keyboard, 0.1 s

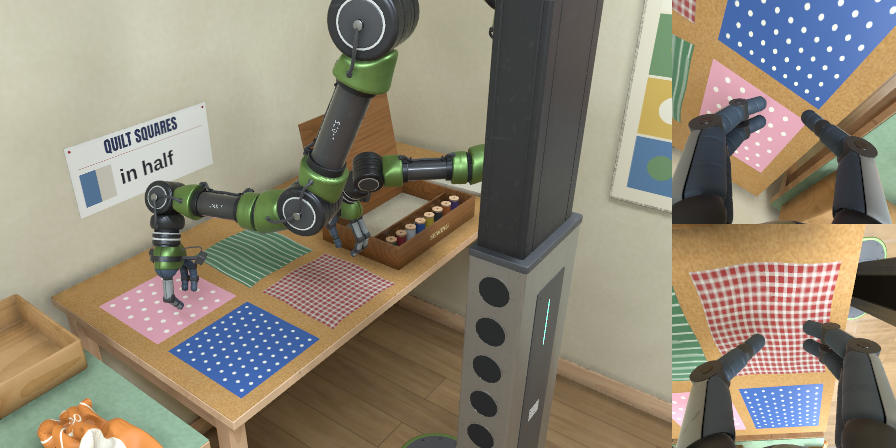R 0 849 1452, 0 100 -1, 77 -1 -64, 42, tips 0 -30 146, 12 29 147, -12 29 147. L -376 836 1233, 9 98 20, -22 22 -95, 38, tips 0 28 145, 12 -27 147, -12 -27 147. Base. Camera 965, -2 48 88, 100 4 0

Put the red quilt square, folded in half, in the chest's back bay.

R> d1 f4 w5 x1 L> d9 f1 w9 e4 z4
